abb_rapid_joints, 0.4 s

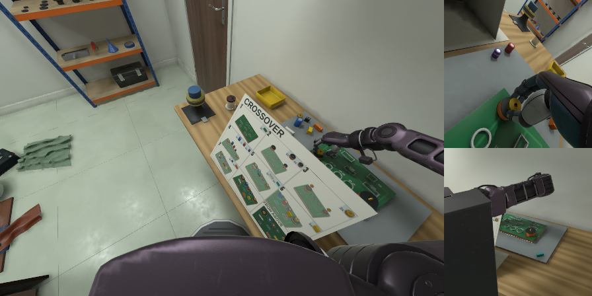R joints 88 84 -114 90 124 -39 -60, 423 -396 66, -1 -1 -100, 73 69 -1, 18, tips 13 25 104, 20 56 105, 5 56 105, -8 33 51, -17 33 46. Torso joints 664. Base. Camera 119 -3 571, 54 0 -84, 0 -100 0
MoveAbsJ [87.6,84.1,-113.7,90.5,124.2,-38.6,-59.7], vmax, fine, tool0;
g_MoveTo 18.4;
Set_thumb [12.5,24.7,104.2];
Set_index [20.1,55.6,105.1];
Set_middle [5.1,55.7,105.1];
Set_ring [-7.9,33.3,51.1];
Set_little [-17.4,32.9,45.9];
Set_torso [664.0];
Set_base [0.0,0.0,0.0];

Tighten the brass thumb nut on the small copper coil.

MoveAbsJ [88.3,89.2,-115.0,105.5,73.4,-28.0,13.7], vmax, fine, tool0;
g_MoveTo 3.6;
Set_thumb [13.6,37.9,100.2];
Set_index [18.6,48.2,103.1];
Set_middle [4.8,48.3,102.2];
Set_ring [-7.9,34.3,48.2];
Set_little [-17.4,33.4,44.1];
Set_base [-0.1,-0.1,0.0];
